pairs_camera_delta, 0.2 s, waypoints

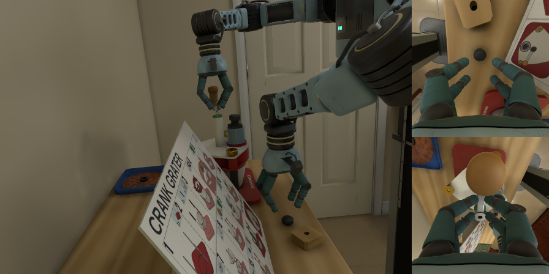R 28 -95 905, 11 98 16, 99 -13 9, 8, tips 19 -10 130, 19 13 131, -19 16 132, -19 -17 132. L 180 149 740, 10 96 27, -98 14 -13, 38, tips 18 27 131, 19 -27 131, -19 -27 131, -19 27 131. Base. Camera 414, -10 -96 -27

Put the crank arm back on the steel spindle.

R: position x=+0 y=+6 z=+2 rotation rx=+0.1 ry=+0.0 rz=+0.0 grip=-8 thumb thumb_x=+0 thumb_y=+17 thumb_z=-8 index index_x=+0 index_y=-27 index_z=-15 middle middle_x=+0 middle_y=-32 middle_z=-17 ring ring_x=+0 ring_y=+32 ring_z=-17 | L: position x=+0 y=+0 z=+0 grip=-1 thumb thumb_x=+0 thumb_y=+0 thumb_z=+0 index index_x=+0 index_y=+0 index_z=+0 middle middle_x=+0 middle_y=+0 middle_z=+0 ring ring_x=+0 ring_y=+1 ring_z=+0 | base forward=+0 left=+0 turn_left=+0.0
